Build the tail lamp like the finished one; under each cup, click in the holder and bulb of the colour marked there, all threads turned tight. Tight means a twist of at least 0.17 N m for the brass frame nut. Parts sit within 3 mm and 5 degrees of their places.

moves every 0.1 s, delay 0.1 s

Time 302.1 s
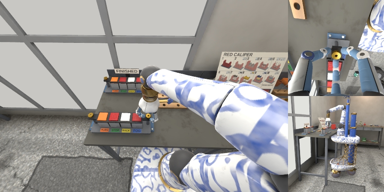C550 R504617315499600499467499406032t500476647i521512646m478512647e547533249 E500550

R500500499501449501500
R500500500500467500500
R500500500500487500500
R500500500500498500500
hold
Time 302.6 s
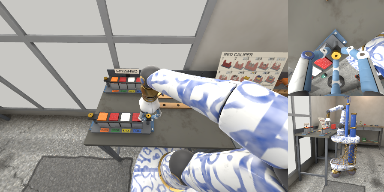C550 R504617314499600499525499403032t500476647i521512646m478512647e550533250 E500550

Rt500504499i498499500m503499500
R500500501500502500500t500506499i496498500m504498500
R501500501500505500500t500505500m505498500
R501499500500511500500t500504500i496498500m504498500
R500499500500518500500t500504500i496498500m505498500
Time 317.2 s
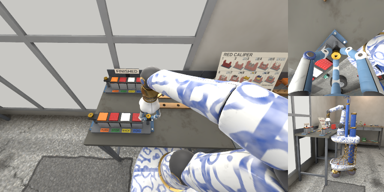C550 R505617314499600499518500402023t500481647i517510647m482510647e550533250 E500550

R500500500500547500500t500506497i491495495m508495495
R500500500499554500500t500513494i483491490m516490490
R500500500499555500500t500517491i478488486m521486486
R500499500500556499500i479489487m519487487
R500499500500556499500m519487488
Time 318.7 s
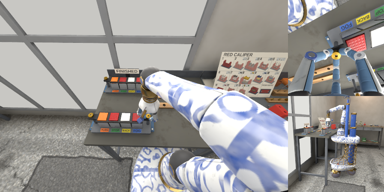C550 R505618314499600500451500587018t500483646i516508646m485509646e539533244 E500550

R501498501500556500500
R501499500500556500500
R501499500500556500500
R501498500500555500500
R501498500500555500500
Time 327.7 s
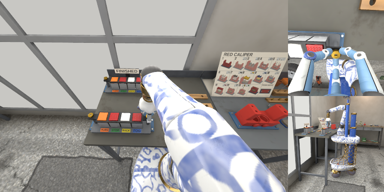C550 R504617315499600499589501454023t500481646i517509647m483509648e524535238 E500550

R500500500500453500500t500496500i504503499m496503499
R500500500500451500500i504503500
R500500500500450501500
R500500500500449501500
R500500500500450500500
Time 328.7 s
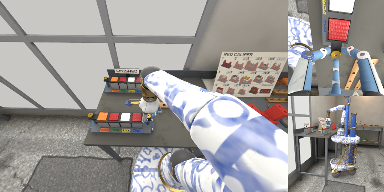C550 R505617315499600499534501594033t500476646i521512646m478513646e536533242 E500550

R500499500500461501500
R500499500500480500500
hold
hold
R500500500500500500500
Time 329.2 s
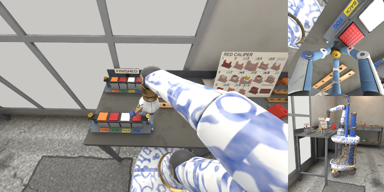C550 R505617315499600499481501598033t500476646i521512646m478513646e538533244 E500550

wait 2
R501501500500502500500t500504500i496498500m504497500
R501502500500505500500m509495500
R500501500500511500500t500504500i496498500m504498500
R500500500500518500500t500504500i496498500m505497500
R500499500500531500500t500505500i496498500m503498500
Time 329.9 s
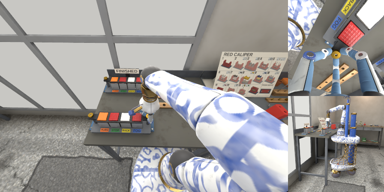C550 R505617315499600499492501600023t500480646i517510647m484510647e538533244 E500550

R500500500500542500500t500501500i499499500m501499500
R500500500500548500500t500507496i490494494m510494494
R500500500500549500500t500515492i480489488m519488488
R500499500500549500500t500521488i475487483m525485482
R500499500500550500500t500517491i478490487m520485486
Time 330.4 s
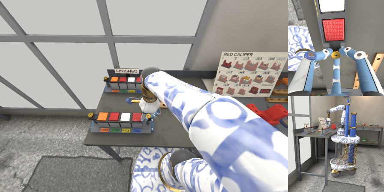C550 R505617314499600500564501577018t500482646i516507646m487510646e535533242 E500550

R500499500500550500500t500513494i482494491m514487490
R500499501499550500500t500515493i479494489m515484489
R500499501499550500500t500517491i476493486m517482486
R500499500500550500500t500519490i474495485m518478484
R500499499500550499500i475498487m517475484
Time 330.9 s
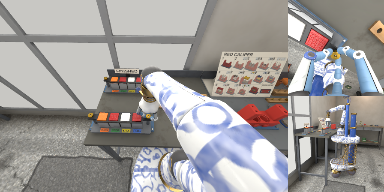C550 R505618315499600499600501498018t500482646i516502644m490515645e529534240 E500550

R500499498499550499500i477498488m515473484
R499498497499550500500i478500489m513470484
R498498496500546500500t500519489i479503490m510468484
R496499496500530500500t501520489i482502492m504469487
Rt500517491i483492489m505484493
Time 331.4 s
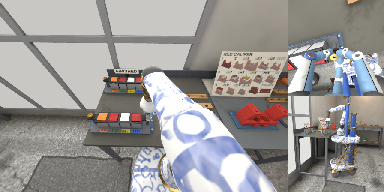C550 R505617315499600500565501424008t500484645i509503642m503511639e522536237 E500550

hold
hold
R495499496500497500500t500512494i487496492m505492495
R495498496500494500500t500504498i495500498m500496499
R496498496499488500500t500499500i500502500m498500500
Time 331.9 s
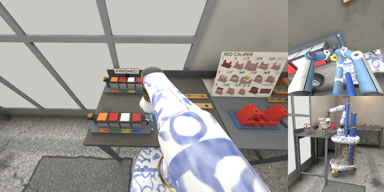C550 R505617315499600500562501422009t500485645i510499642m506511638e521536237 E500550

R496499496499481501500t500499500i500502500m497501501
R497499497500467501500t500499499i500502499m496501501
R498500498500453500500t500499499i498502499m495500501
R499500498500446500500t500496500i501504500m489503503
R499501499500445500500t500494501i503506501m481503506
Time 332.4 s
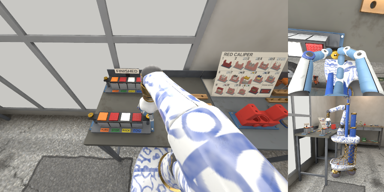C550 R505617315499600500594501465018t500480645i516504644m503514638e525535238 E500550

R499501499500445501500t500493501i505507502m474500508
R500501500500449500500t500497501i505508502m474500508
R500500500500467500500t500501501i503504502m485497504
R500499500500487500500i501501501m498498501
Rm504498499
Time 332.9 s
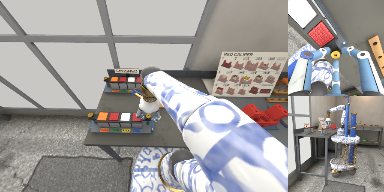C550 R505617315499600500591501541036t500475647i521513647m474514647e532534241 E500550

hold
R500500500500501500500t500503500i498498500m503499500
R500501500500502500500t500506500i496497500m507496500
R500501500500505500500i495497500m509495500
R500501500500511500500t500506500i495497500m505497500
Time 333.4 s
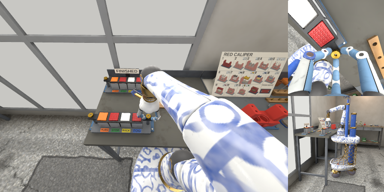C550 R505617315499600499592501539027t500479647i519511647m481511647e532534241 E500550

R500500500500519500500t500500499i495497500m504497500
R500500500500534500500t500506497i494497497m506496497
R500500500500548500500t500514493i485492491m516491491
R500500500500555500500t500520490i478489485m522486484
R500499500499557500500t500518491i479491487m519485486
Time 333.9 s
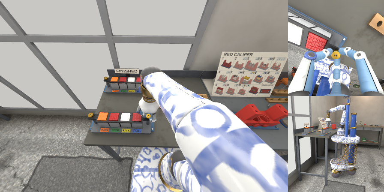C550 R505617315499600500599501483019t500482646i516506646m487512646e529534239 E500550

R501499499499558500500t500515492i481496490m515483488
R500499499500554499500t500514493i481500492m510480490
R499499499500535499500t500516492i480500491m511476488
R499499499t500518491i479500490m513473486
Rt500520489i475500488m514471484
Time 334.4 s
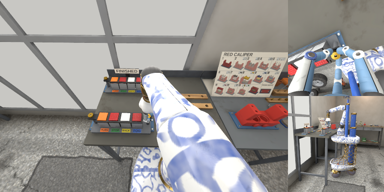C550 R505618315499600500555500416017t500483646i515501644m491515645e521536237 E500550

Ri475502488m514470483
Rt500516492i482498491m513477487
R499498499500498500500t500505498i494500498m505493497
R499497499500495500500t500499500i501500500m500501500
R499498499500489500500t500499500i501502500m499501500
R500498499500483501500t500499500i500502500m498500500
R500499500500474501500t500498500i500502500m497500500
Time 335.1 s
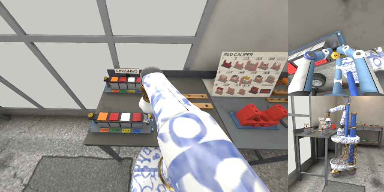C550 R505617315499600500561500421021t500481647i518501645m490517645e521536237 E500550

R500500500500466500500t500495500i503504500m494501501
R500500500500462500500t500494500i504507501m492499501
R500500500500461500500t500497500i504508501m493497501
R500499500500461500500i502506501m495497500
R500499500500464500500m497498500
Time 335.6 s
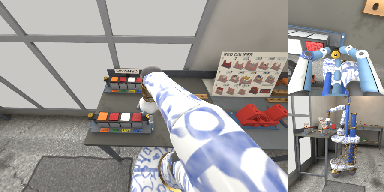C550 R505617314499600499595501468032t500475647i521509646m482515646e527535239 E500550

R500500500500477500500m498499500
R501500500500491500500i500501501
R500500500m499499500
hold
R500499500
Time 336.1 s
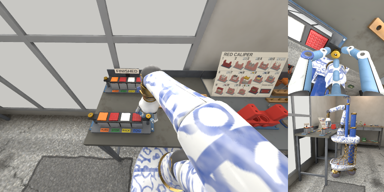C550 R505617314499600499600501502034t500475647i522512647m479513646e530534240 E500550

R500496500
R500491500
R500485500
R501479500
R501474500
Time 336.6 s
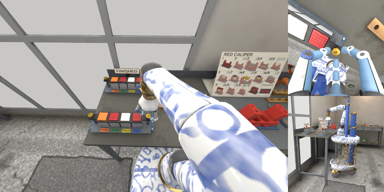C550 R505612314499600499600501502034t500475647i522512647m479512646e530534239 E500550

R500473500
R500476501
R500481501
R500488500
R500494500
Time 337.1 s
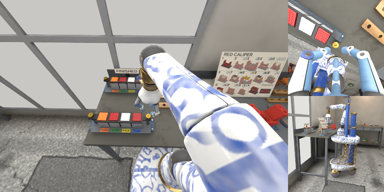C550 R505600314499600499600501502034t500475647i522512647m479512646e529535237 E500550

hold
R500499500
hold
hold
hold
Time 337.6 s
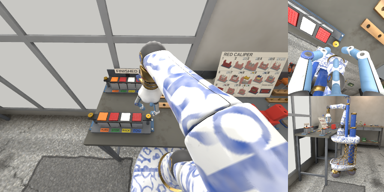C550 R505599314499600499600501502034t500475647i522512647m479512646e529535237 E500550

hold
hold
hold
hold
hold
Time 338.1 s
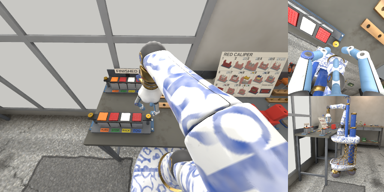C550 R505599314499600499600501502034t500475647i522512647m479512646e529535237 E500550

done
